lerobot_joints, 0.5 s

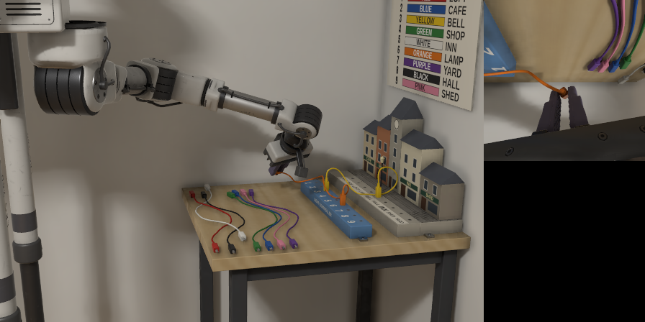R joints -68 85 105 84 -48 -98 50, 717 405 73, -14 70 -70, -95 -30 -11, 12. Torso joints 684. Base. Camera 317 -1146 517, 19 95 -25, 98 -19 0
{"j1.pos": -67.9, "j2.pos": 85.5, "j3.pos": 105.0, "j4.pos": 84.2, "j5.pos": -47.6, "j6.pos": -98.2, "j7.pos": 49.9, "grip.pos": 11, "t1.pos": 683.8, "forward.pos": 0.0, "left.pos": 0.0, "turn_left.pos": 0.0}

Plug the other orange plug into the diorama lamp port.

{"j1.pos": -67.9, "j2.pos": 87.2, "j3.pos": 86.5, "j4.pos": 87.0, "j5.pos": -62.5, "j6.pos": -102.0, "j7.pos": 31.5, "grip.pos": 0, "t1.pos": 685.5, "forward.pos": 0.0, "left.pos": 0.0, "turn_left.pos": 0.0}
